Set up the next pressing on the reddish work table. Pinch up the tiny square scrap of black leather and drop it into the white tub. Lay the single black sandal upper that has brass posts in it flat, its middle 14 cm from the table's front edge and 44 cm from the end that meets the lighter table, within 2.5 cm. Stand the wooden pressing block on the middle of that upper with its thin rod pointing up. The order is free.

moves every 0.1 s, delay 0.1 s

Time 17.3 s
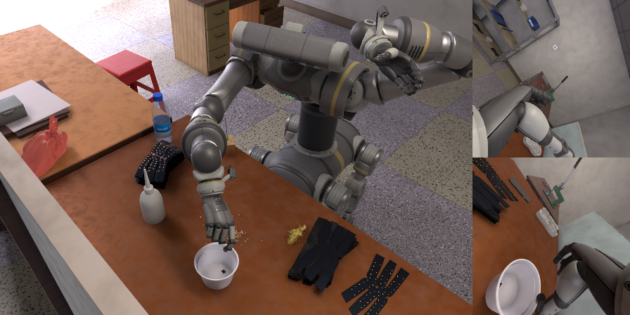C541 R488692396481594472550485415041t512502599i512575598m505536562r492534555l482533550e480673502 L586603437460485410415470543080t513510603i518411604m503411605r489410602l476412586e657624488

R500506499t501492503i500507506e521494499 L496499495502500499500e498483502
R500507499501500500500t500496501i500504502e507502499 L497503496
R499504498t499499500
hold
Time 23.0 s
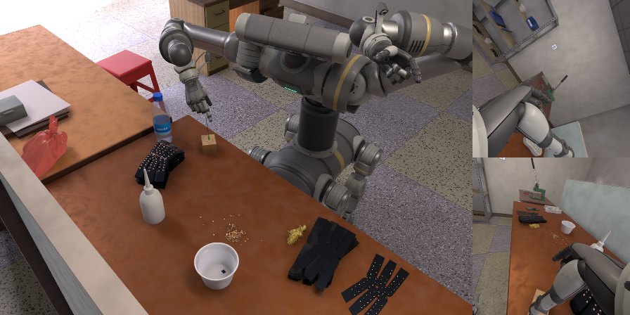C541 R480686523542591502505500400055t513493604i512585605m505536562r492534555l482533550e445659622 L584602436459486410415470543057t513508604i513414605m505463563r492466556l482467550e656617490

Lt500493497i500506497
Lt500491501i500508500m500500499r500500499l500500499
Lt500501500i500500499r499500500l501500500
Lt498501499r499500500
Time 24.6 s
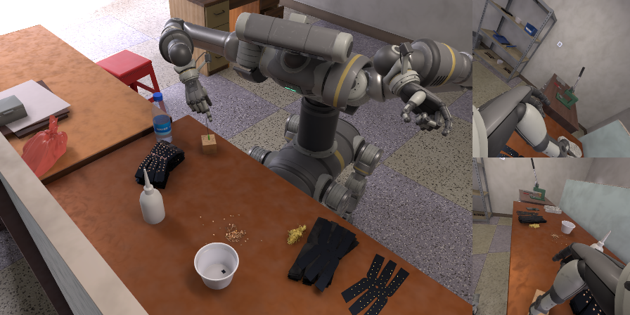C541 R480686523542591502505500400055t513493604i512585605m505536562r492534555l482533550e445659622 L597622413464521409408478532045t513500601i513422602m505463562r492466555l483467550e661631483

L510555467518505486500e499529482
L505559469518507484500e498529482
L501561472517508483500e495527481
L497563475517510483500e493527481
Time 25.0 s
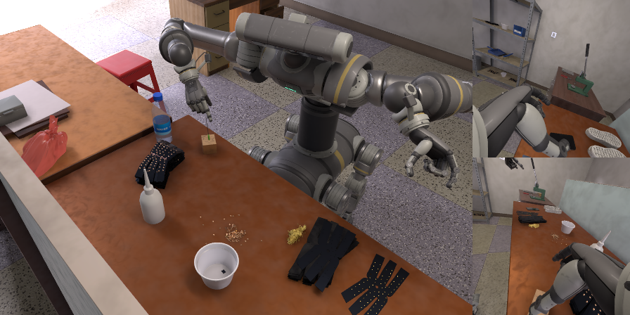C541 R480686523542591502505500400055t513493604i512585605m505536562r492534555l482533550e445659622 L601650397466555424407492536045t513500601i513422602m505463562r492466555l483467550e662644475

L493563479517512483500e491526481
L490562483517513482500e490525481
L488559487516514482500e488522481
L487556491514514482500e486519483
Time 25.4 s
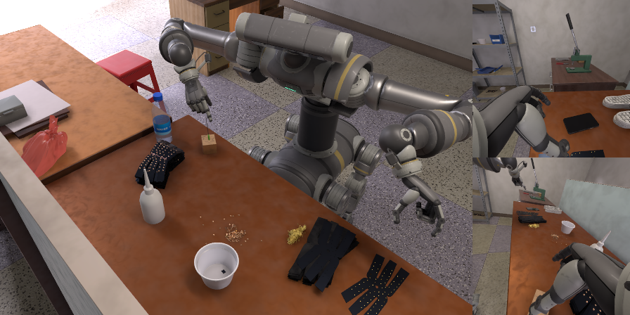C541 R480686523542591502505500400055t513493604i512585605m505536562r492534555l482533550e445659622 L598675390471577444414504550045t513500601i513422602m505463562r492466555l483467550e658655467

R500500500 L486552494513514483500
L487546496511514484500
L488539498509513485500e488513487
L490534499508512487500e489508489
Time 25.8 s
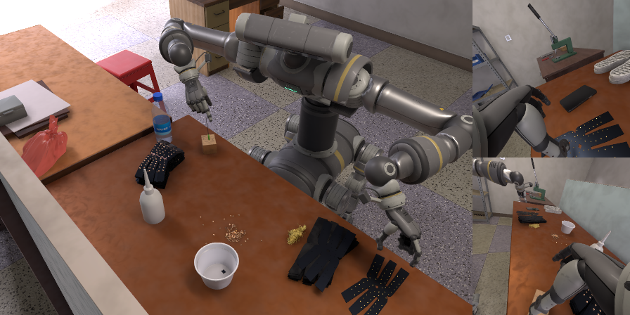C541 R480686523542591502505500400055t513493604i512585605m505536562r492534555l482533550e445659622 L593698388483592465429513569045t513500601i513422602m505463562r492466555l483467550e652663460

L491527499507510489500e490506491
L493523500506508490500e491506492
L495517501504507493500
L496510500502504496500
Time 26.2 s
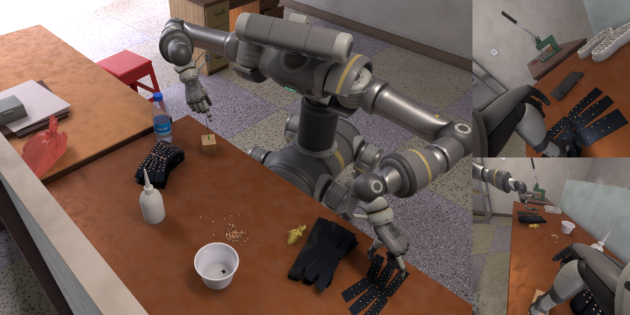C541 R480686523542591502505500400055t513493604i512585605m505536562r492534555l482533550e445659622 L589712388497597478444517581045t513500601i513422602m505463562r492466555l483467550e648667456

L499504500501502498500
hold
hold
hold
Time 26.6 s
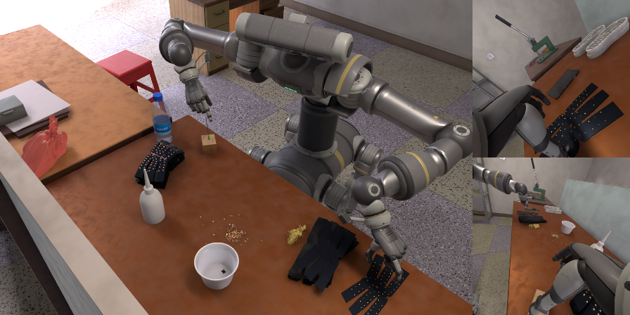C541 R480686523542591502505500400055t513493604i512585605m505536562r492534555l482533550e445659622 L589713388499598479448517583045t513500601i513422602m505463562r492466555l483467550e647667455

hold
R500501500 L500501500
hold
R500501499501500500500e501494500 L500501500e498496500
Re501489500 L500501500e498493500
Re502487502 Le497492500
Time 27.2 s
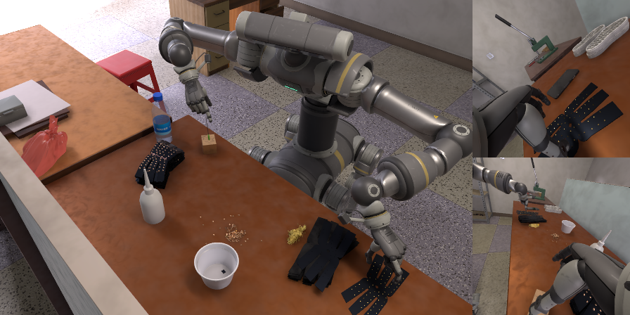C541 R480686523542591502505500400055t513493604i512585605m505536562r492534555l482533550e445658622 L589713388499598479447517583045t513500601i513422602m505463562r492466555l483467550e647667455

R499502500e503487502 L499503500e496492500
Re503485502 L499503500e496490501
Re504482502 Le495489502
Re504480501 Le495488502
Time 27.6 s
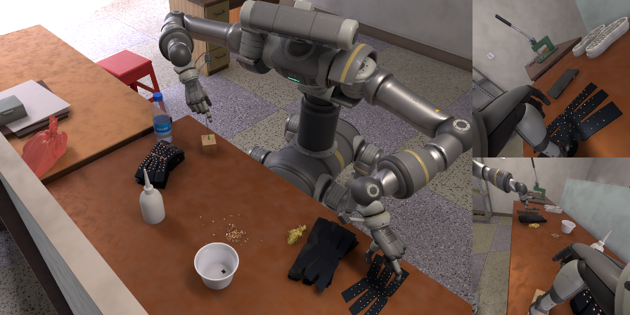C541 R479686523542591502505500400055t513493604i512585605m505536562r492534555l482533550e446652622 L588714388499598479447517583045t513500601i513422602m505463562r492466555l483467550e646663456

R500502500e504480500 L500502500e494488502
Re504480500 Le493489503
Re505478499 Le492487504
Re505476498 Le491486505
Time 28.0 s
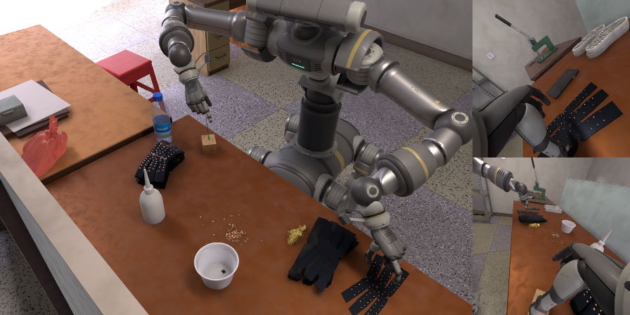C541 R479686523542591503505500400055t513493604i512585605m505536562r492534555l482533550e448644623 L588714388499598479447517583045t513500601i513422602m505463562r492466555l483467550e644657457

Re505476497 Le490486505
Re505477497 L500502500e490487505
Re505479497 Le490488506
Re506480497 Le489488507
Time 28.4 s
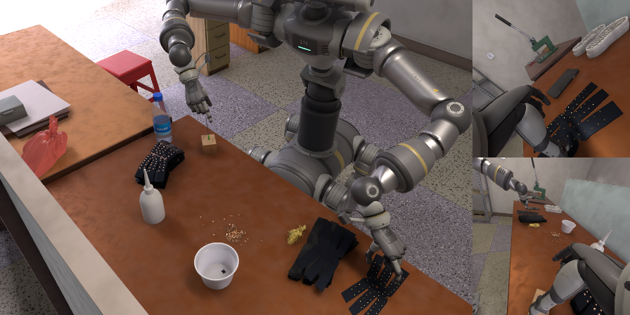C541 R480686523542591503505500400055t513493604i512585605m505536562r492534555l482533550e450633622 L589714388499598479447517583045t513500601i513422602m505463562r492466555l483467550e640651460

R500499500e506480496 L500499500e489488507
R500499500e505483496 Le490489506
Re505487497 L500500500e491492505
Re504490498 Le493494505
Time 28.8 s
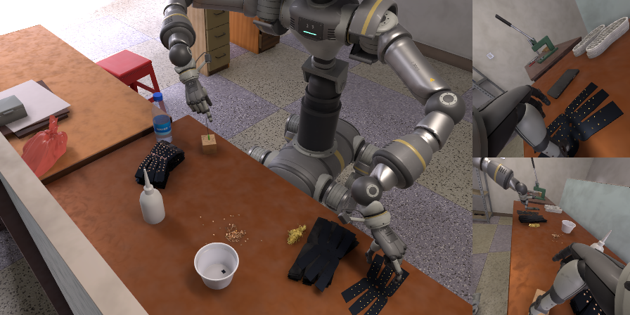C541 R480686523542591503505500400055t513493604i512585605m505536562r492534555l482533550e453625620 L589714388499598479448517583045t513500601i513422602m505463562r492466555l483467550e635646463

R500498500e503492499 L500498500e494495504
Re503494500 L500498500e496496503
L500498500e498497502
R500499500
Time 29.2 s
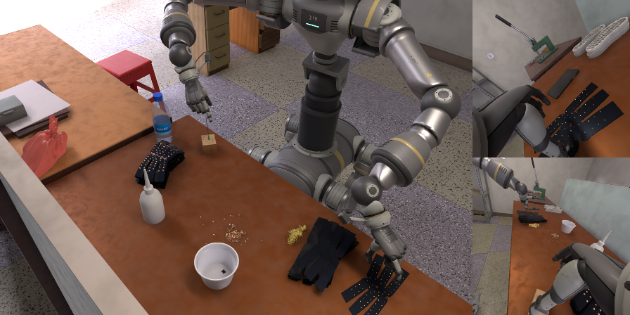C541 R480686523542591502505500400055t513493604i512585605m505536562r492534555l482533550e454621619 L589714388499598479447517583045t513500601i513422602m505463562r492466555l483467550e633644464

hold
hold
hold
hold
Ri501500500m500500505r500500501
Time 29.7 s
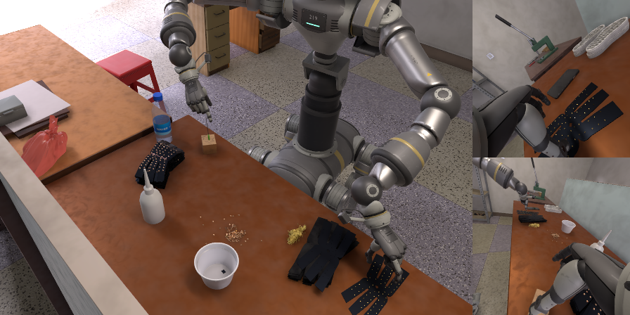C541 R480686523542591503505501400055t513493604i512585605m505536562r492534555l482533550e454621619 L589713388499598479448517583045t513500601i513422602m505463562r492466555l483467550e633643465

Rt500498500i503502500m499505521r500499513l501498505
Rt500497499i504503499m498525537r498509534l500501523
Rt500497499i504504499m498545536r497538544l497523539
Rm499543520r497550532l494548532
